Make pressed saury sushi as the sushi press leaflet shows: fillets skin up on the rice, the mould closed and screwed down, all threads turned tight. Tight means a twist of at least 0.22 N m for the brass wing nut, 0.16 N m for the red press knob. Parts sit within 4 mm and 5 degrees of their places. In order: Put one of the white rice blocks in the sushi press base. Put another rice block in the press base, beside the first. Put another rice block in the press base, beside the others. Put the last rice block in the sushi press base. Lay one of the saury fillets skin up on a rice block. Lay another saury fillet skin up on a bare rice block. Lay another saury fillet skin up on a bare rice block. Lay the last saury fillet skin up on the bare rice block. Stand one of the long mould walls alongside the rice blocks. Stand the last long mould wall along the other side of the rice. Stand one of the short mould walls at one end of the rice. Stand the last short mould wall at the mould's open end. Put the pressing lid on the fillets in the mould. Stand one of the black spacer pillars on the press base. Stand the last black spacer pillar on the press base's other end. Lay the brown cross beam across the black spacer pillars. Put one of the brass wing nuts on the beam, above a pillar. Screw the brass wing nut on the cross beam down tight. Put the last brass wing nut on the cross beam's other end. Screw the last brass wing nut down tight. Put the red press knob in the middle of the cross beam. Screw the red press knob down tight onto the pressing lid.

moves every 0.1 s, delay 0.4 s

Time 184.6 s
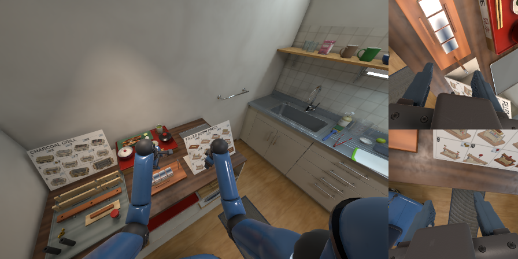C541 R523667364493595529565482574064e543654282 L449659360501594535507465593063e446650274 E491541

B500530460
B500525467
B500519474
B500513482
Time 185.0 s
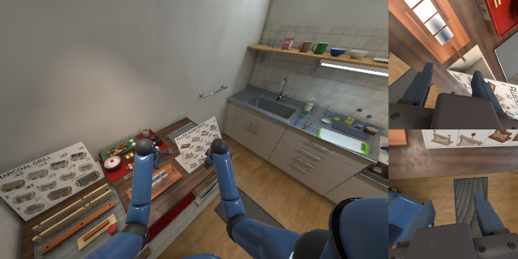C541 R523667364493595529565482574064e543654282 L449659360502594535507465593063e446650274 E491541

B500508490
hold
hold
hold
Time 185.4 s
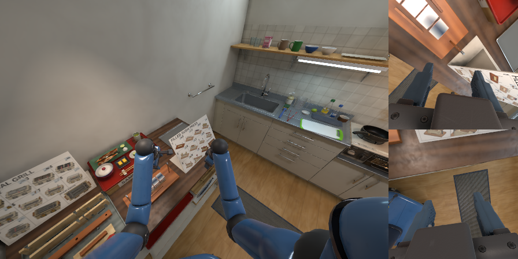C541 R523667364493595529565482574064e544654282 L449659360502594535507465593063e446650274 E491541

hold
hold
hold
L490504493499498500466
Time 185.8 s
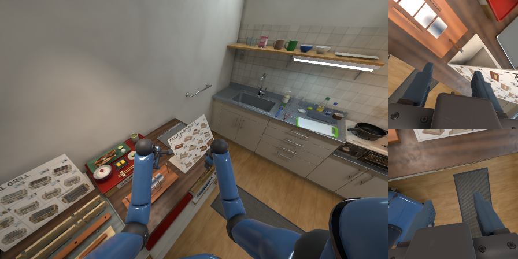C541 R523667364493595529565482574064e543654281 L449659360501594535507465593063e446650274 E491541

L479508486498495499500
L468512479498493499500
L459515474497491499500
L454517470497490498500
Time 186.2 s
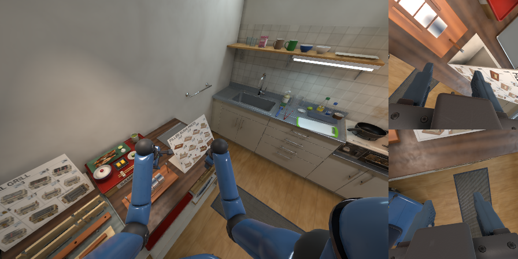C541 R523667364493595529565482574064e543654281 L449659360501594535507465593063e446650274 E491541

L453517469496490498500
L453518469496490499500
L453518469496490499500
L453518469496489499500
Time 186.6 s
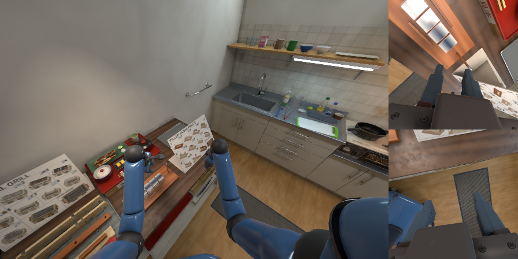C541 R523667364493595529565482574064e543654281 L435664351499595532497468595029e441653267 E491541

L453518469496489499500
L453518469496490498500
L452518468496490498500
L452518469496489499500
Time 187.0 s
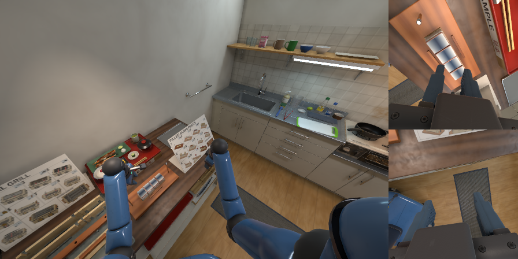C541 R523667364493595529565482574064e543654281 L414672338498596526481474595029e436656257 E491541

L453518469496489499500
L453517469496490499500
L453517469496490499500
L453518469496489499500
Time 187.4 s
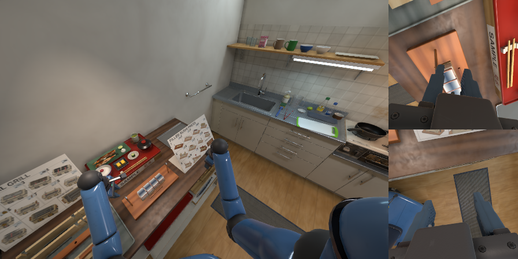C541 R523667364493595529565482574064e543654281 L393680324497598520465480592029e433657250 E491541

L452518469496489499500
L452517470496490499500
L452517470495490499500
L452517469495490499500
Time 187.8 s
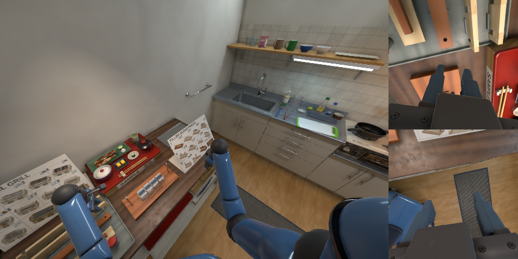C541 R523667364493595529565482574064e543654281 L372689310497599514450486586029e427657248 E491541

L453517469496490499500
L455516471496490500500
L458515473497490500500
L467511479497492500500
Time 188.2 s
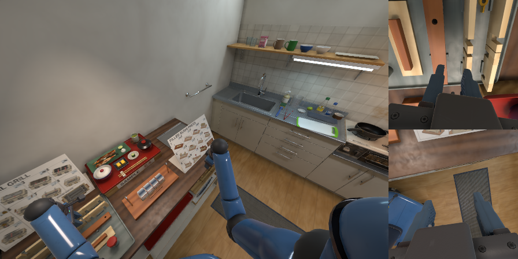C541 R523667364493595529565482574064e543654281 L351697296498600508437493577029e418655249 E491541

L477507485498495500500
L488504493
L496501498
L500499501
